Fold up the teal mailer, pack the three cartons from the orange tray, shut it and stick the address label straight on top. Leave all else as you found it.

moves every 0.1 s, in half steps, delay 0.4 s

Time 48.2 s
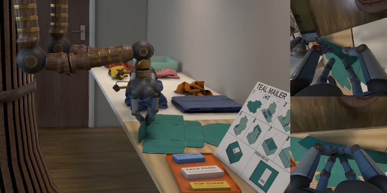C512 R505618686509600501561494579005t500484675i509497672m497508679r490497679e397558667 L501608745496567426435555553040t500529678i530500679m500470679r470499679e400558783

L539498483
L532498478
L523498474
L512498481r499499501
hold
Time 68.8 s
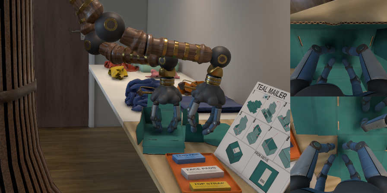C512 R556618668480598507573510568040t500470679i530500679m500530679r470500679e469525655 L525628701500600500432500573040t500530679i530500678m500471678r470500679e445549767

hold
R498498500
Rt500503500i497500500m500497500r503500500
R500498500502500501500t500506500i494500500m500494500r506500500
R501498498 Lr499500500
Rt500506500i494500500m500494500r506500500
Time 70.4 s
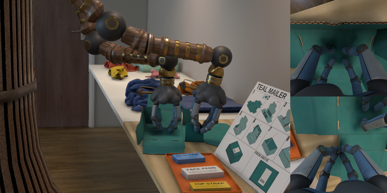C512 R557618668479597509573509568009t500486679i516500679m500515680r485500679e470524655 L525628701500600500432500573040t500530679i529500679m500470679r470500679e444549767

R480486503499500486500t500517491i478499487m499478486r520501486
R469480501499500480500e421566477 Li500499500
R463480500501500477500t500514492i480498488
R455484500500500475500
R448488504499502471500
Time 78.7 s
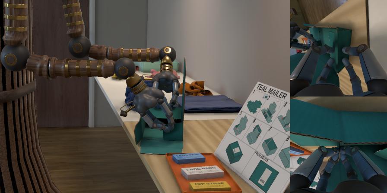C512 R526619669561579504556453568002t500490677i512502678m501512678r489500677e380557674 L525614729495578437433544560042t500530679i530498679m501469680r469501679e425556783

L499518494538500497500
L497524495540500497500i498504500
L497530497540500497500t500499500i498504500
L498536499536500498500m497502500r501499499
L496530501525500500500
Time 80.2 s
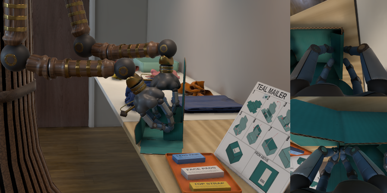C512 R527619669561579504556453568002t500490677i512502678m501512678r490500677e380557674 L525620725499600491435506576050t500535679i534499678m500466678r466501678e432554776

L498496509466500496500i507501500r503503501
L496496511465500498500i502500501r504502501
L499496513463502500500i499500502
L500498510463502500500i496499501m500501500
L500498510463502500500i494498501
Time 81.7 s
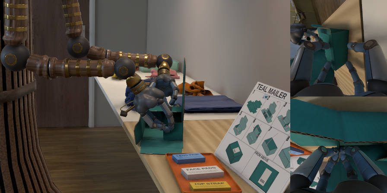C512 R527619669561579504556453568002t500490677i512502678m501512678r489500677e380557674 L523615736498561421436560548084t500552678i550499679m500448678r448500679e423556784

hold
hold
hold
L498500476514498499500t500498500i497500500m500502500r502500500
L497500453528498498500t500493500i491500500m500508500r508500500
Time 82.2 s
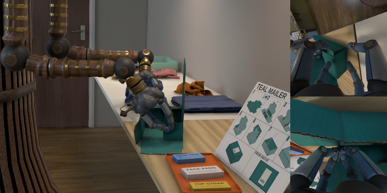C512 R526619669561579504556453568002t500490677i512502678m501512678r489500677e380557674 L503614737501566425438559551084t500552678i551500679m500448678r448500679e400558782

L496498449534498498500t500489500i488500500m500511500r512500500
L501500459536496498500t500489500i488500500m500511500r512500500
L501500471534496498500t500489500i487500500m500496500r512500500
L502500483533498499500t500489500i489500499r504500500
L504502489533498499500t500494500i494500499r499498499
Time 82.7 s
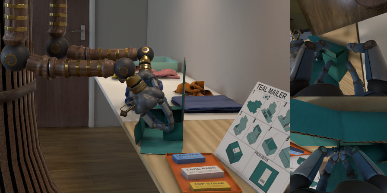C512 R526619669561579504556453568002t500490677i512502678m501512678r489500677e380557674 L504614732502575434438552558076t500548678i547500679m500452678r453500679e399558781

L504504491530498497500t500496500i496500499
L505504495526498498500t500500499m500503500r504498499
L503504497524498498500t500497498i493500497m500509498r511499497
L504506499520498499500
L504504501516498500500
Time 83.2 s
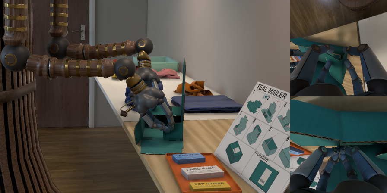C512 R526619669561579504556453568002t500490677i512502678m501512678r489500677e380557674 L505615727505592462436532570062t500532678i532500678m500450678r461501679e400558781

L502504501512500499500t500498500i496500499m499506499r507499498
L502504501512500499500t500498500i495500499m498506499r507499498
L502506501514498499500t500497499i494500498m498507498r508499497
L502508501514498499500t500496498i493499497m498509497r509499497
L502514500512500499500t500495498i493499497m498509497r509499497
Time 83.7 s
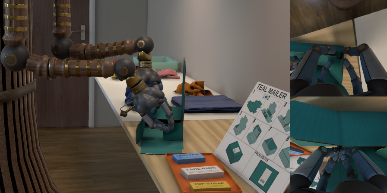C512 R526619669561579504556453568002t500490677i512502678m501512678r489500677e380557674 L506617727507598481436519574053t500529677i527500676m502456677r467501677e405558780

L502516500510500500500t500496499i492499497m498509498
L500512500t500496499i491498496m499508498r507499497
L500508500i490497496r507499497
Lt500496499m500506498r508499497
Lt500496498i489497495m500506497r508499496
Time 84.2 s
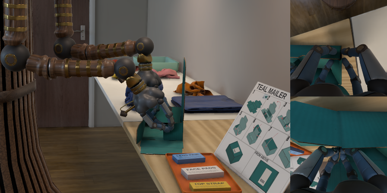C512 R526619669561579504556453568002t500490677i512502678m501512678r489500677e380557674 L507619728508599492435511575042t500524675i523502675m501463676r474501675e408558779

L502504500500498500500t500496498i489497494m500507497r509499496
Rt499512493i480497487 L500510498500498502500t500496497i488497493m500507497r510498495
L497518497501498504500t500496497i488497493
L497522497499498504500t500495498i488497494m499506498r510498495
L498522499499498504500r510498495
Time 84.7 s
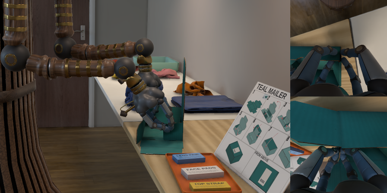C512 R526619669561579504556453568002t500490677i512502678m501512678r489500677e380557674 L507620728508599494435510576035t500521674i521502674m501467674r477502674e409558779

L498520500t500497499m499505498r510497495
L498518500499500504500t500497498i493497497m498505498r510496495
L498516500499500506500t500497498i493497497m498506498r510496495
L498512500t500497498i493497497m498506498r510496495
L496510501i492498496m499505498r510496495
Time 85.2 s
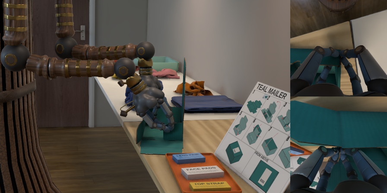C512 R527619669561579504556453568002t500490678i512502678m501512678r489500677e380557674 L506624728505600494434507574025t500517672i514503670m502473672r481503672e410558779

Lt500497498i491498495m499505497r510496494
L498504499t500493497i486498492m499511494r514497493
Lt500493497i486498492m499511495r515497493
hold
Lm499506497r514497492
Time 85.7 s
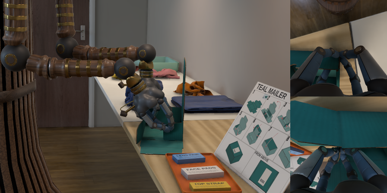C512 R527619669561579504556453568002t500490678i512502678m501512678r489500677e380557674 L505626729502600495433505574018t500515670i511502670m501477671r485503670e411558779

Li486499491r514497491
hold
R499512502 L500502498
R502512510 L503502505
R511512520501498504500 L509502514
R520512534501496504500i480496487m499480487 L519502530500498500500i486499492m499507497r513497492
R527514547 L524502542500496502500
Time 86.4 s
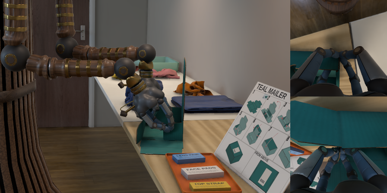C512 R527619669561579504556453568002t500490678i512502678m501512678r489500677e380557674 L505626729502600495433505574011t500513671i510501670m501482669r486503671e411558779

R531514552500496502500 L525502547
R530512550500494502500 L524502548498496500500m499507496
R522512542 L517502537
R513512530 L512502524
R506512515 L507506513
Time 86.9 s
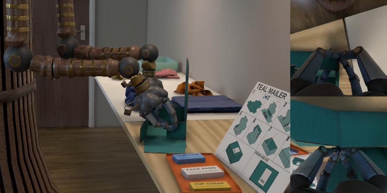C512 R531619675561579505556453568002t500490678i512502678m501512678r489499677e384557672 L509626734501600495433505574011t500512670i510501670m501482670r487502671e412557779

L501512504
L499516502t500499500i493499496m498500500r506498497
L500518502t500505503i501499501m498492504r498498502
Lt500511506i510498506m498484508r489497506
L500506500t500513506i513499507m498482508r486498507
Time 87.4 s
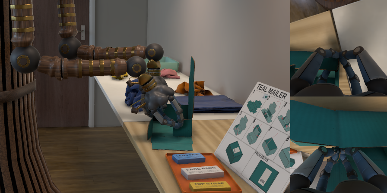C512 R537619684561579506555453569002t500490678i512502678m501511678r489499677e390558669 L513626743501600494432505573011t500512670i510501670m502482669r487502670e414557780

Lt500505503i506499503m499492503r493499503
L498498500t500491496i489500493m499511494r511500494
Lt500481489i475500483m499526486r525500484
Lt500485491i478500486
Lt500490495i482500489m499517492r518499489
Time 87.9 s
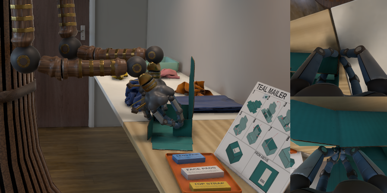C512 R537619684561579506555453569002t500490678i512502678m501511678r489499677e390558669 L514629743501600494431505573035t500522676i517500675m501468676r479500675e414557780

Lt500497500i489500495m499504500r511498495
Lt500502502i497500499m499496503r504498499
Lt500508504i505500503m499488506r496498503
Lt500511505i510499505m499483507r491498505
Lt500506503i506499503m499490504r495498502
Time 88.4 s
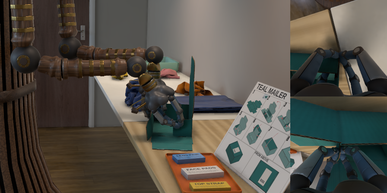C512 R537619684561579506555453569002t500490678i512502678m501511678r489499677e390558669 L513629743501600494431505573009t500511671i510500671m501482669r486502671e414557780

Lt500494497i490500495m499508496r509499495
Lt500483490i476501485m499524487r523500485
Lt500484491i478501485m499524487r523499486
Lt500489494i481500487m499517491r520498487
Lt500497499i490500494m499503500r511498494
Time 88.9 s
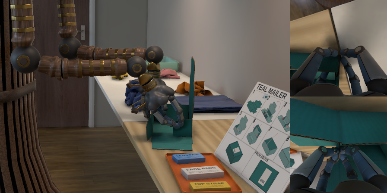C512 R537619684561579506555453569002t500490678i512502678m501512678r489499677e390558669 L514629743501600494431505573034t500521676i517499675m501468676r480500676e414557780

Lt500503502i498500499m499495504r503498499
Lt500509504i506500503m499487506r495498503
Lt500510505i508499505m499485507r493498504
Lt500506503i505499503m499491504r496498503
Lt500493496i490500494m499509495r510499494
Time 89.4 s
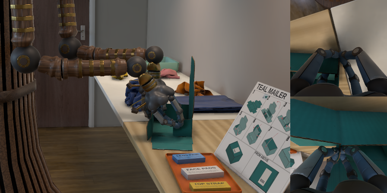C512 R537619684561579506555453569002t500490678i512502678m501512678r489499677e390558669 L513629743501600494431505573009t500511672i510499672m501482670r486502673e414557780

Lt500483490i477500484m499524487r523499485
Lt500483490i476501484m499525486r524499484
Lt500490495i481500488m499515492r519498488
Lt500494497i484501490m499507496r516498490
Lm499508496r517498490
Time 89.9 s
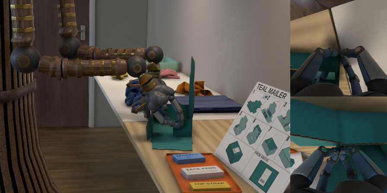C512 R537619684561579506555453569002t500490678i512502678m501512678r489499677e390558669 L514629743501600494431505573029t500519676i514499675m501470676r481501676e414557780

L501496498500502500500t500504501i497501497m499500501r505498496
L503496497500504500500t500517505i515501504m499489506r488498503
L503496497t500522506i524500506m499483508r480498505
L503494497t500519505i525499506m499482508r479497506
L504488499i514500503m498487505
L502476500i505500501m498492503r495500501
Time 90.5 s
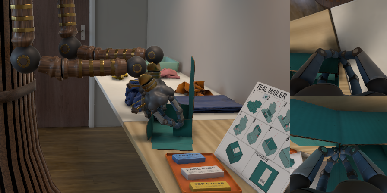C512 R537619684561579506555453569002t500490678i512502678m501511678r489499677e390558669 L514629743501600495432505573009t500511672i511500673m501482671r485502674e414557780

L502460501m498496501r500501500
L500456502r502500500
L498474500m498501499
L498494500500500500500i499500500m499503499r501500500
Lm499505498
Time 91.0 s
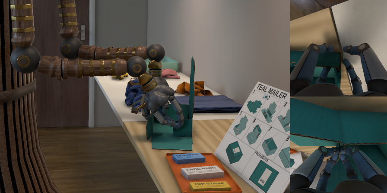C512 R537619684561579506554453569002t500490678i512502678m501512678r489499677e390558669 L515626742501600494433505574054t500534679i535500679m501461681r464500679e415557780

Lm499506498
Lm499507498
Lm499507498
hold
Lm499506498
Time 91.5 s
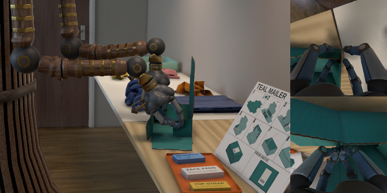C512 R537619684561579506554453569002t500490678i512502678m501512678r489499677e390558669 L515620742501600494433505574056t500535679i535500679m500459681r465500679e416557780

hold
Lm499505498
Lm499505498
Rt500508495i487497492m499487492r512501493 L498502500499500496500t500496500i496500500m500502499r505500500
Rt500502499i497499498m500497498r503500498 L496508501498500482500t500495500i495500500m500501500r506500500
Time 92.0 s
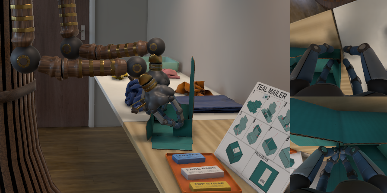C512 R537619684561579506554453569002t500490678i512502678m501512678r489499677e390558669 L515620742501600494433505574051t500535679i535500679m500464679r465500679e416557780

Rt500499500i501500500m500501500r499500500 L496514501495502468500t500495500i495500500r506500500
Rt500499500i501500500m500501500r499500500 L494514501493502463500t500495500i495500500m499499500r506500499
R499510502499498502500t500498500i502499500m500501500r499500500 L494514501495500462500t500495500i495500500r506500500
Rt500498499i502499499m500501499r498500499 L494514501496500464500t500495500i495500500r506500500
R498496500501500506500t500493500i507498500m500506500r493500500 L494512501494500466500t500495500i494500500r501500500
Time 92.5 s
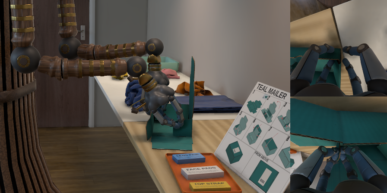C512 R537619684561579506554453569004t500489678i512503678m501512678r489499677e390558669 L515621742507600493433510574046t500532679i532500679m501466678r468500679e412558780

R495468497502502518500t500491500i511497500m500508500r489501500 L494510501495502468500t500495500i499500499r499500499
R493444497502502528500t500492501i509498501 L494506501496502474500t500495500i500500499m499500500
R492436500504502534500i504499501m500505500r495501501 L497504503496500484500t500495500
R492440510506500536500r499500501 Lt500499499i498500499m500502499r502500499
R497452538511500530500t500499500 L498502500t500491494i485500493m500516493r515500493
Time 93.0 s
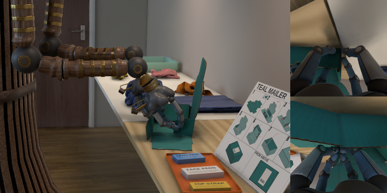C512 R536620684558581507555454570011t500485678i516502678m500516678r484499678e392558669 L515625742538592487442534573040t500524679i526500680m500464679r475500680e389556781

R499466564514498523500 L498502500t500484490i474500486m500529487r526500486
R499484584516496517500 L498504500t500480487i470499481m500533482r530499481
R500496597517496510500 Lt500487492i478497485m499526486r526497483
R501500600518494508500 Lt500490493i482497488m497521488r522495486
R502500598518494506500 L498500500m495520489r521494487
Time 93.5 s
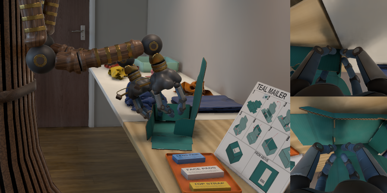C512 R534606688534593511567467566027t500477679i524500679m500523679r476500679e408556662 L515626742549586485447543573035t500519678i522501677m500464678r476501678e381555782

R502500598518496506500 Li482499489
R502500598518496506500
R502500598518494506500 Lr521493486
R502500586518496506500 Lm494521488
R501498549
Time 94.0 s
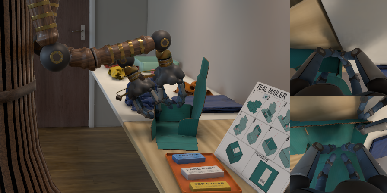C512 R534605714524594527568465564028t500477679i524500679m500524679r476500679e420554662 L515626743549586485447543573014t500508672i513501673m502474674r484504674e381555782

Li483500489
Lr521492486
Lm494521488
Li483501489
hold
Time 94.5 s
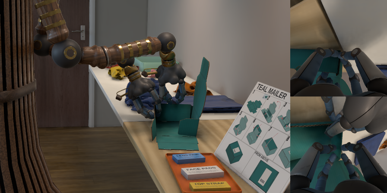C512 R535605737517590539569460561028t500477679i524500679m500524679r476500679e429551664 L515626743549586485447543573014t500508672i513501673m502474675r484504674e381555782

R500500498 Lm493521488r522491485
R500502498
Li484502489m493522487
hold
hold
R505508505500494498500 Li481499487r523491484
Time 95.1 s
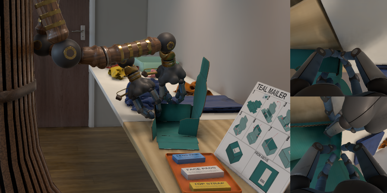C512 R535605737518590540568460561028t500477679i524500679m500524679r476500679e429551664 L515626743549586485447543573014t500508672i513501673m502474675r484504674e381555782

R510520508500488498500 Lm493523486
R509522504
R504518501 Li482501488m492522487r522490485
R498516500 Lt500492495i481500487m499521488r521497486
R496516501 L501500498
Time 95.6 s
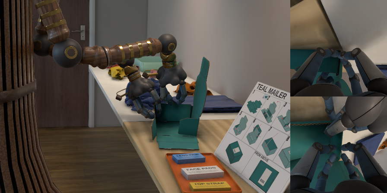C512 R536607738517590540566459563028t500477679i524500679m500524679r476500679e430550664 L515626743549586485447543573014t500508672i513501673m502474675r484503674e381555782

R496514501i503498502 L504500499
R498512500i505498503 L508502500m499519489
Ri507497504 L511504502
Ri508496504 L511504504
Ri509495505 L511504502
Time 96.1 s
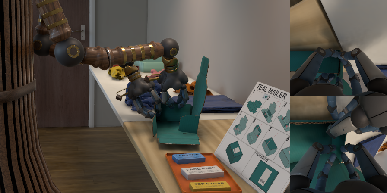C512 R538611738516590541565459564028t500477679i519502676m500524679r476500679e432549664 L515626743549586485447543573012t500508672i512501673m501476674r484504674e381555782

Ri508497504m499499500
Ri507498503 Li482501488m500519489
R496502501i506500502 Lm501519489
R496508501 Lr520495487
R498512500i505502501 L501502498
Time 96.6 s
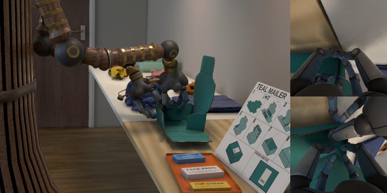C512 R538612738516590541565459564028t500477679i523498679m501524679r476500679e432550664 L517626743549586485447543573011t500507672i512499673m500477674r485505673e383555782

R498512500
R499512502i504502502
Ri504502502 Lm502518489r520494487
R498504500i504502502
hold
